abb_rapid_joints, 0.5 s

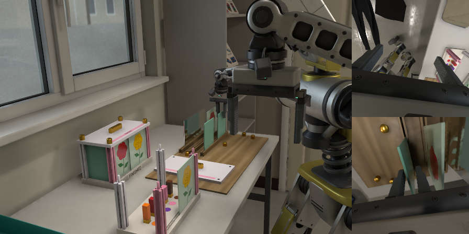R joints 83 120 -100 65 -81 77 -105, 55 -738 136, 0 -1 -100, 74 -67 1, 23. L joints 135 59 -103 99 -63 112 -92, 380 301 413, 0 0 -100, 71 -71 0, 110. Torso joints 398. Base. Camera 686 859 626, -23 -93 -28, -97 25 -4
T_ROB_R: MoveAbsJ [83.5,120.4,-99.6,64.9,-80.6,77.1,-104.6], vmax, fine, tool0;
T_ROB_R: g_MoveTo 23.5;
T_ROB_L: MoveAbsJ [134.7,59.0,-102.8,99.2,-62.7,111.7,-92.0], vmax, fine, tool0;
T_ROB_L: g_MoveTo 110.0;
Set_torso [397.9];
Set_base [0.0,0.0,0.0];

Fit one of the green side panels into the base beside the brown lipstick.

T_ROB_R: MoveAbsJ [85.7,120.2,-102.2,64.4,-81.0,75.9,-104.8], vmax, fine, tool0;
T_ROB_L: MoveAbsJ [134.8,58.8,-102.8,98.9,-62.6,111.8,-92.0], vmax, fine, tool0;
Set_torso [396.3];
